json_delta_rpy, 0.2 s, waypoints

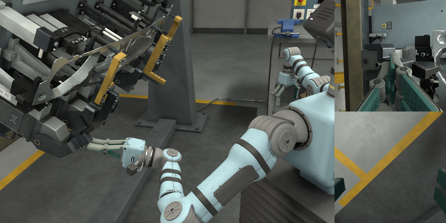R 522 -386 752, 0 0 -100, 0 100 0, 120. L 377 575 899, 49 83 26, -19 -19 96, 0. Camera -425 730 1373, 81 -41 -43, -47 -88 -5

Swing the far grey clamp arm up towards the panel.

{"right": {"position": {"x": -1.5, "y": -1.3, "z": 0.3}, "rotation": {"roll": 0.1, "pitch": -0.1, "yaw": 0.0}}, "left": {"position": {"x": -2.0, "y": -1.2, "z": -1.7}, "rotation": {"roll": 0.4, "pitch": -0.9, "yaw": -0.1}}}
